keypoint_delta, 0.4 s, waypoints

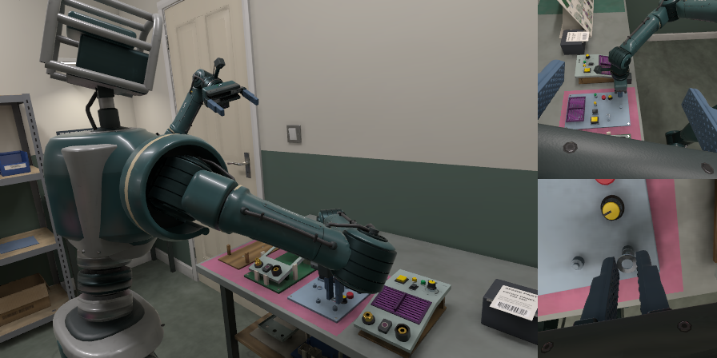R 136 507 785, 1 100 2, 70 1 -71, 18. L -90 7 1016, 58 43 -70, -81 19 -55, 110. Base. Camera 547, -2 22 97, 100 7 0

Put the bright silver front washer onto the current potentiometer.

R495439540504499496494499505 L500500500 B500500500
